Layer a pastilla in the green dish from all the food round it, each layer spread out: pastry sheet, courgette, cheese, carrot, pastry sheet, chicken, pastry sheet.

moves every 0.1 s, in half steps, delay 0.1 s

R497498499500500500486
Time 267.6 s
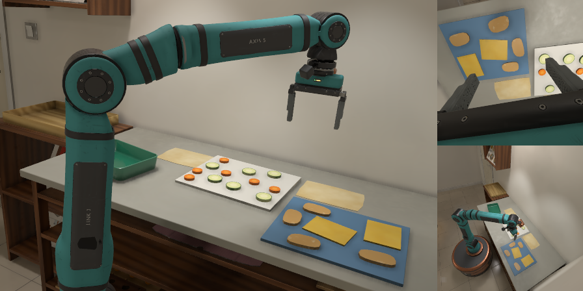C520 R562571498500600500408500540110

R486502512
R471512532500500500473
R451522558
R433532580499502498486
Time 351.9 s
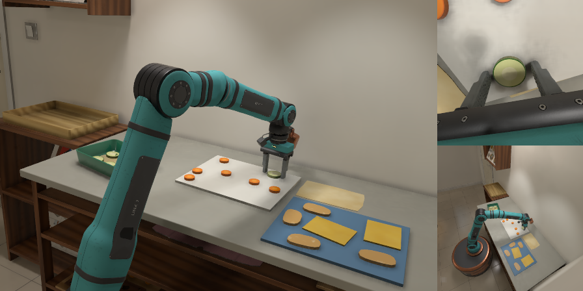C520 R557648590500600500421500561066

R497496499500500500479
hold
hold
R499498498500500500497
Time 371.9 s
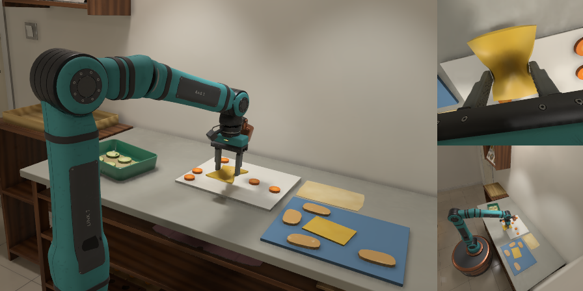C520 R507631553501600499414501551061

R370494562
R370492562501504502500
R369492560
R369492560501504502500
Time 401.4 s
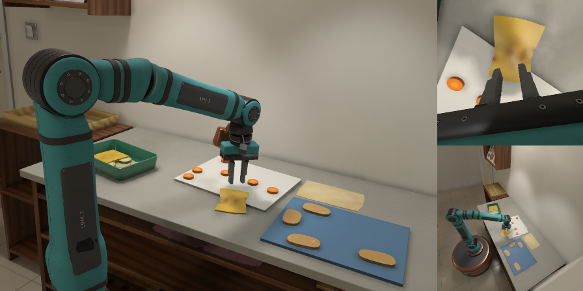C520 R520634538500600501404500473027

hold
R490484503
R479470508499502498500
R455462522499512498500
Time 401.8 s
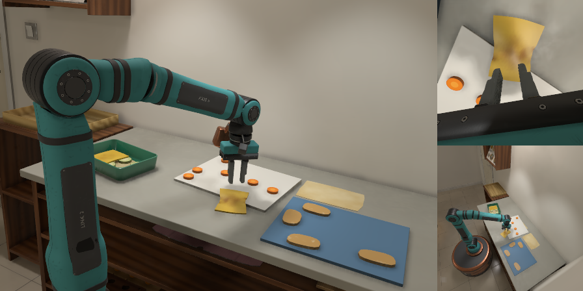C520 R518632539500600501404500473027

R428466535500522500500
R402476551500528500500
R383486558500530500500
R375494562500530500500
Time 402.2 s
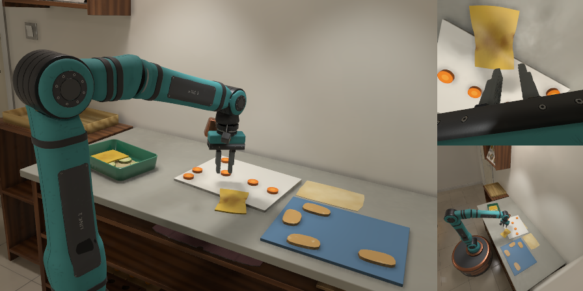C520 R507628545501600500401501485027

R371498564501530502500
R369500565501530502500
R369498565501532502500
R369498565503532501500
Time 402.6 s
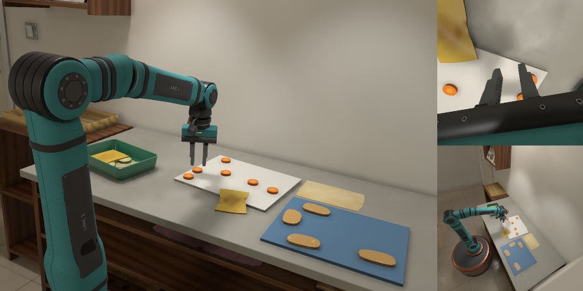C520 R486628556501600499400501503027

R372498566503532501500
R372498566501530502500
R370500567501530502500
R370500567501530502500
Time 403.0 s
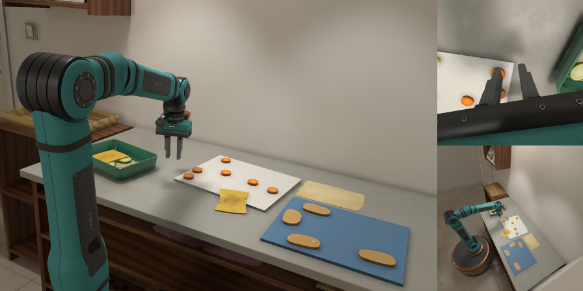C520 R464628568501600499402501521027

R369500565501532502500
R371498564501532502500
R373498563501532502500
R379498562501532502500
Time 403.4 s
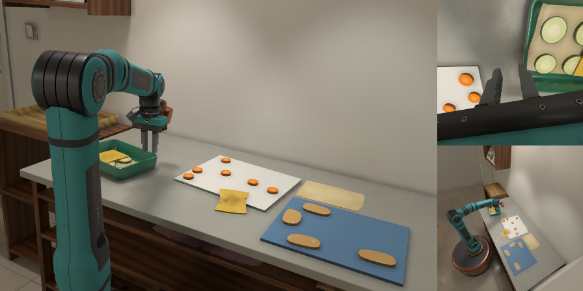C520 R442628579501600499408501539027

R390498557501532502500
R409498547501530502500
R430498535501528502500
R459498520501520502500
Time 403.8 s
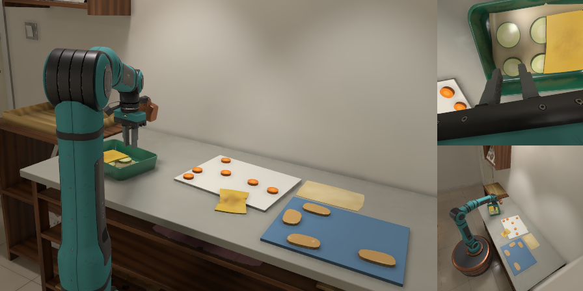C520 R425628589501600499417501555027

hold
R496498500
hold
hold
hold
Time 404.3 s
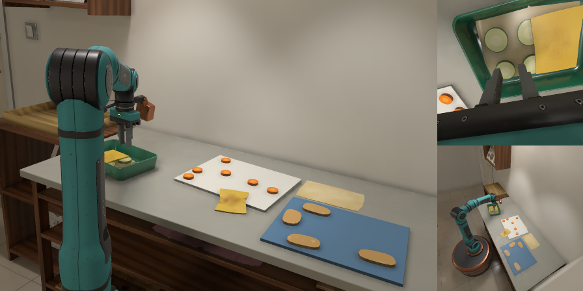C520 R421628591500600499420501560027

hold
R503498496
hold
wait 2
R526498485502500499515
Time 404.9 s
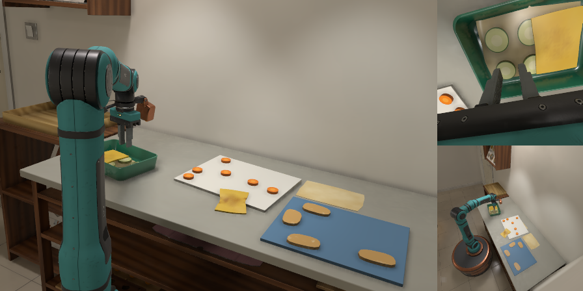C520 R421628591500600499420501560027

R554500469502498499529
R587502450
R608504438500496500513
R617506431
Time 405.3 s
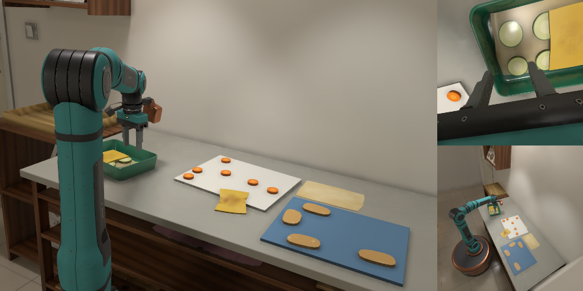C520 R433629584500600500420500560069

R623506428500496500514
R623506428
R623506428500496500513
R623506428499496498500
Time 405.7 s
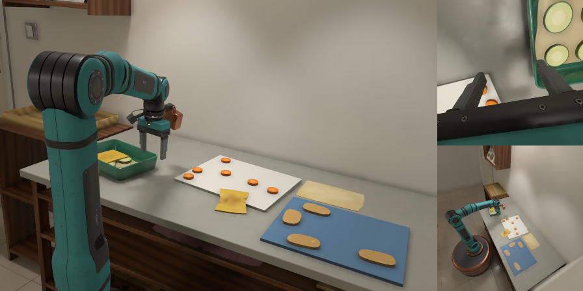C520 R451630574499600500419499558093

R625506427499496498514
R625506427
R625506429501496497500
R623506428
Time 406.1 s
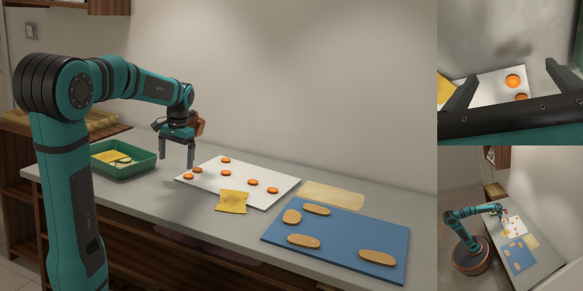C520 R474631560499600500417499556110

R623504428499496498500
R624504430499496498500
R625506429
R625506429499496498500
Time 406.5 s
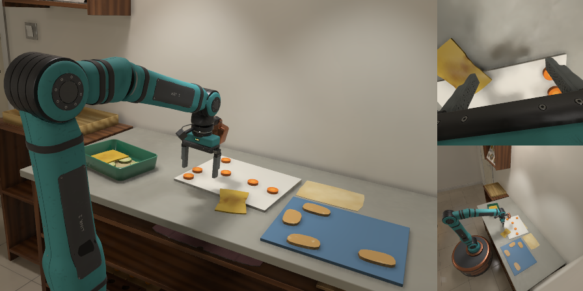C520 R495633548499600501416499554110

R621506429498496496500
R608504438498496496500
R589502449
R557500467499498498500
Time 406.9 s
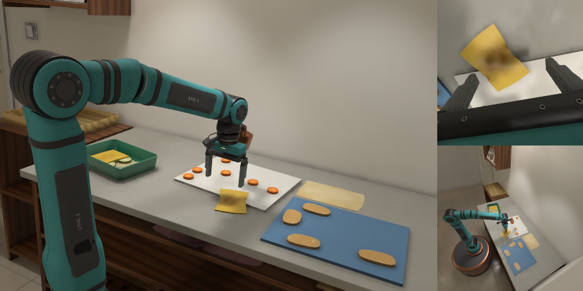C520 R512634538499600501415499553110

hold
hold
R501498497
R499498498
hold
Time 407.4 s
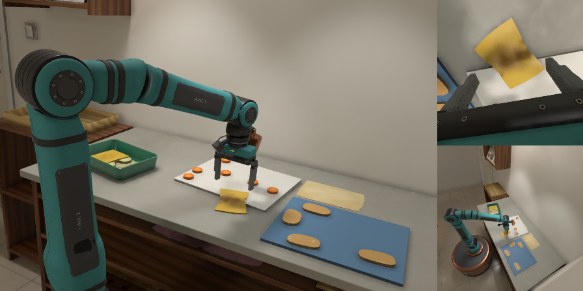C520 R517634535500600500415500552110

hold
hold
R496498500
hold
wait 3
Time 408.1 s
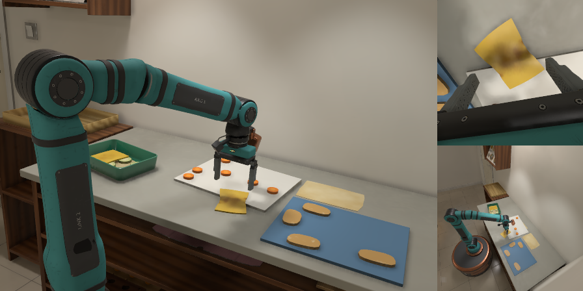C520 R517634535500600500415500552110

R500516491500494500500
R502536486500488500500
R501556484500482500500
R501560488500482500500
R501552493
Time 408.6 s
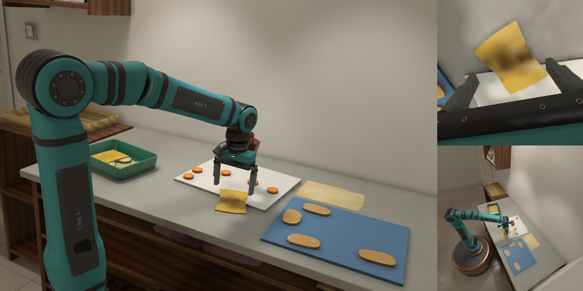C520 R517639534500600500412500547110

R500540496
R499530498
R499524498
R499520498
